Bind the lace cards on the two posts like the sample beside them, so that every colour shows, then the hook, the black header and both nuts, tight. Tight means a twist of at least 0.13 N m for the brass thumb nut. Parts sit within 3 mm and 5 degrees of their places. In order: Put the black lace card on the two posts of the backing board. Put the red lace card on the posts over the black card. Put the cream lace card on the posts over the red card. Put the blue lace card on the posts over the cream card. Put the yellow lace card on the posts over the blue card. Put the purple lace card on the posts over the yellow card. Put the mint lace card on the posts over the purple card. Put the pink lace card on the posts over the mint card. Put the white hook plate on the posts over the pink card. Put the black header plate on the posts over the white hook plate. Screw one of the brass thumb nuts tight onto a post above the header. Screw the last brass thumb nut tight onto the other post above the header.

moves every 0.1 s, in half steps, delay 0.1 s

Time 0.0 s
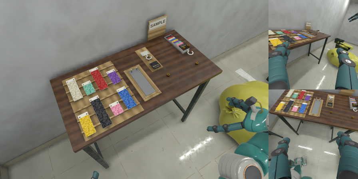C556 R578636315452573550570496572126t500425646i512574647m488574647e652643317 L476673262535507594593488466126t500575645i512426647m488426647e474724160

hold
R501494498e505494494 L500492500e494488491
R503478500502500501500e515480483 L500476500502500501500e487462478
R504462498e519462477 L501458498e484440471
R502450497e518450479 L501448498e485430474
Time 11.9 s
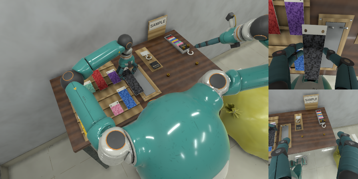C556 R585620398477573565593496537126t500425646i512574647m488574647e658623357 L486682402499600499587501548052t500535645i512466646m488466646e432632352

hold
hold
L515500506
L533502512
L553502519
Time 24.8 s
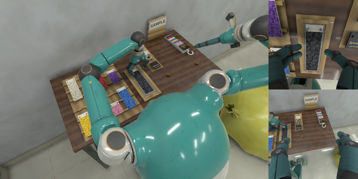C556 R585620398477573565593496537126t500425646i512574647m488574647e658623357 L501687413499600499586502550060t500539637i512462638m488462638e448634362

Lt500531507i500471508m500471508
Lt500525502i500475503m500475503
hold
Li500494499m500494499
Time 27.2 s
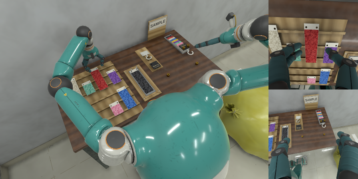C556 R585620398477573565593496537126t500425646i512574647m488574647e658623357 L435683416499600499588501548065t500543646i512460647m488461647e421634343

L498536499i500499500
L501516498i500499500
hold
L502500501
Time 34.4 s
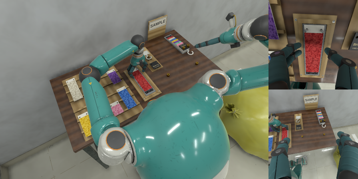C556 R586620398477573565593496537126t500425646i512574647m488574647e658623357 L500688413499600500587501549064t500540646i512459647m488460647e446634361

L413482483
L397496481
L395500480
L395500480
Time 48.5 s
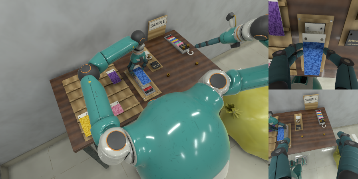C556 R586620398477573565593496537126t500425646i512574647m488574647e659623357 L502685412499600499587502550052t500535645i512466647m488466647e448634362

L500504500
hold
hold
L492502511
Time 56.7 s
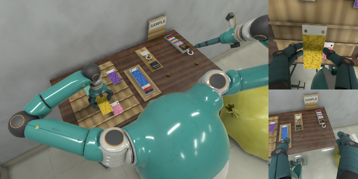C556 R585620398477573565593496537126t500425646i512574647m488574647e658623357 L458682360499600499587501550052t500535645i512466647m488466647e404631314

L570500574e546508606
L568500573e552506598
L567498574e556502589
L569500575e561500582
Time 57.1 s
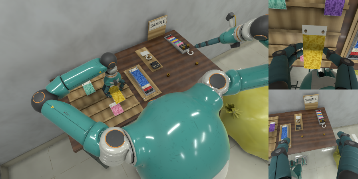C556 R585620398477573565593496537126t500425646i512574647m488574647e658623357 L473682376499600499587502550052t500535645i512466647m488466647e415633336

L570500574
L568500573
L567500574
L567500574
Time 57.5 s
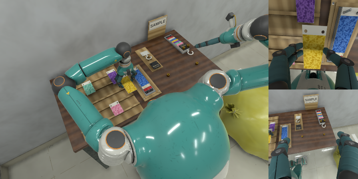C556 R585620398477573565593496537126t500425646i512574647m488574647e658623357 L489682392499600499587501550052t500535645i512466647m488466647e431632351

L567500571
L558506560
L542514544
L522518524
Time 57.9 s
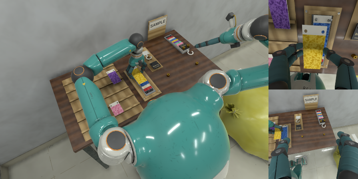C556 R586620398477573565593496537126t500425646i512574647m488574647e658623357 L502683406499600499587501550052t500535645i512466647m488466647e446633361

L506518509
L500512500
hold
hold
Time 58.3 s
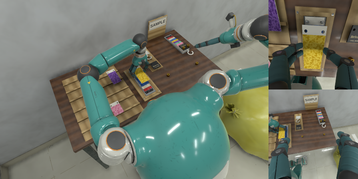C556 R585620398477573565593496537126t500425646i512574647m488574647e658623357 L504686408499600500587501550052t500535645i512466647m488466647e447634361

hold
L492500511
L486502522
L488504523
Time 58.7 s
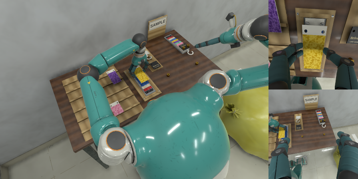C556 R585620398477573565593496537126t500425646i512574647m488574647e658623357 L503686410499600500587501550052t500535645i512466647m488466647e447634361

L490504517
L493506510
L498508503
L500512500
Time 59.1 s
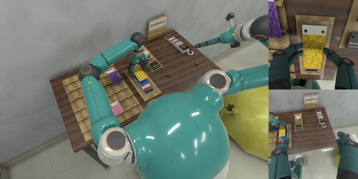C556 R585620398477573565593496537126t500425646i512574647m488574647e658623357 L501688413499600500587501550052t500535645i512466647m488466647e448635362

L500514500
L500516500
L500518500
L500512500
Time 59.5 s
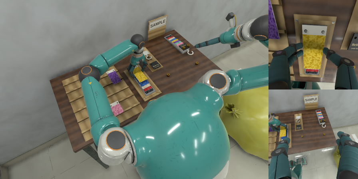C556 R585620398477573565593496537126t500425646i512574647m488574647e658623357 L501691413499600500587501550052t500535645i512466647m488466647e448637362

hold
hold
L500510500t500494499i500506499m500505499
L500520500t500498500i500502500m500502500
L500520500t500501500i500499500m500499500
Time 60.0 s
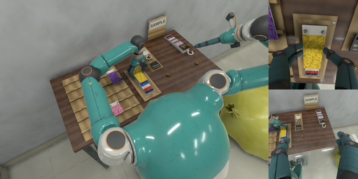C556 R586620398477573565593496537126t500425646i512574647m488574647e658623357 L501693413499600500587501550052t500535645i512466647m488466647e448638362

L500510500t500502500i500497500m500498500
L500504500t500503500i500496500m500496500
L500498500t500504500i500495500m500495500
L500488500
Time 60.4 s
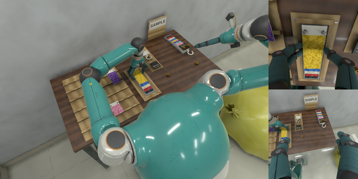C556 R585620398477573565593496537126t500425646i512574647m488574647e658623357 L501695413499600500587501550058t500538645i512463647m488463647e448639362

L500476500t500503500m500498500
L496458499
L486448499
L456458500500502500500
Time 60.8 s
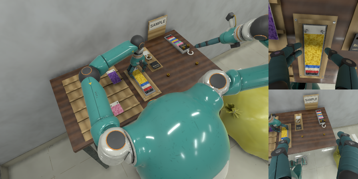C556 R586620398477573565593496537126t500425646i512574647m488574647e658623357 L500688413499600500587501550063t500541645i512460647m488460647e447634361

L425478497
L410490498
L408498497
L408500497500502500500
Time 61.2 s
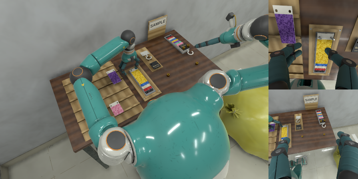C556 R585620398477573565593496538126t500425646i512574647m488574647e658623357 L484684413499600500587501549064t500541645i512460647m488460647e436633355

L410502498
L415506497
L428514497
L458524499500502500500
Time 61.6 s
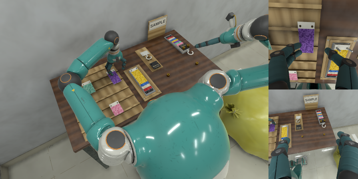C556 R585620398477573565593496538126t500425646i512574647m488574647e658623357 L465685412499600500587501549064t500541645i512460647m488460647e427634348

L484532501
L497520500
L500506500
hold
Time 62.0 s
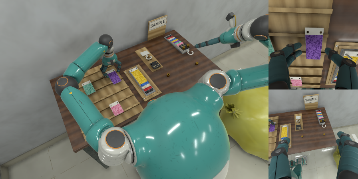C556 R586620398477573565593496537126t500425646i512574647m488574647e658623357 L462689413499600500588501548064t500541645i512460647m488460647e426636348

hold
L502512501
L502524501499498502500
L502530501
L500530503500498500500
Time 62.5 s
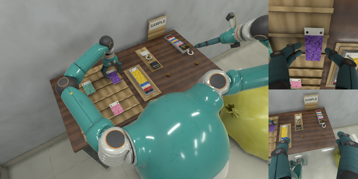C556 R585620398477573565593496537126t500425646i512574647m488574647e658623357 L462693413499600499587502549064t500541645i512460647m488460647e426638348

L499524502
L498516499500498500500
hold
L500502500
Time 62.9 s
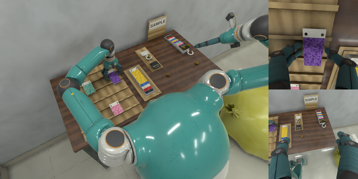C556 R585620398477573565593496537126t500425646i512574647m488574647e658623357 L462697413499600499587501550064t500541645i512460647m488460647e426640348

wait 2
Lt500496500i500504500m500504500
Lt500495500i500505500m500505500
L502498501t500495500i500505500m500505500
Lt500495500i500505500m500505500
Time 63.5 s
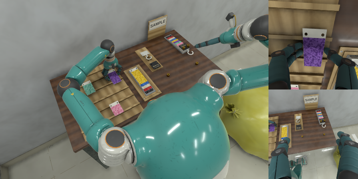C556 R585620398477573565593496537126t500425646i512574647m488574647e658623357 L462697413499600499587501550056t500537645i512464647m488464647e426640348

Lt500495500i500505500m500505500
Lt500499500i500501500m500501500
Lt500497499i500502499m500502499
Lt500493499i500505499m500505499
L500498500t500491498i500506499m500506499
L500488500m500506499
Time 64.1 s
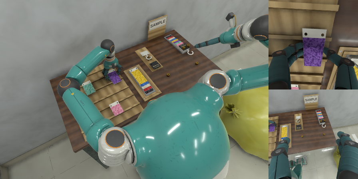C556 R585620398477573565593496537126t500425646i512574647m488574647e658623357 L462697413499600499587501550052t500535645i512466646m488466646e426640348

L500476500i500507499m500507499
L501456498t500492499
L508440499
L541442498
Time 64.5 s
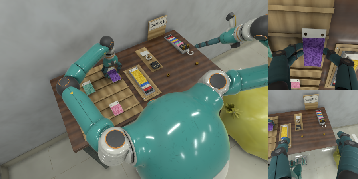C556 R585620398477573565593496537126t500425646i512574647m488574647e658623357 L463688413499600499587501550052t500535645i512466646m488466646e427636348

L578458495
L599476494
L606492494
L608500492
